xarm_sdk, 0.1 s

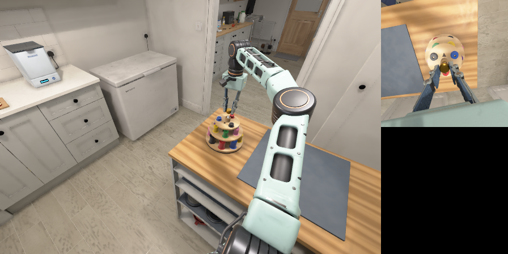R 631 -243 1102, -1 -1 -100, 72 69 -1, 28. Base. Camera 3 115 1581, 73 -18 -65, -24 -97 0
arm.set_servo_cartesian([630.8, -243.0, 1102.1, -179.3, -0.1, 133.7])
arm.set_gripper_position(171)
base.move(0.0, 0.0, 0.0)

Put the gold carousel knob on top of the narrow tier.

arm.set_servo_cartesian([632.5, -244.4, 1097.1, -179.5, 0.3, 133.7])
arm.set_gripper_position(125)
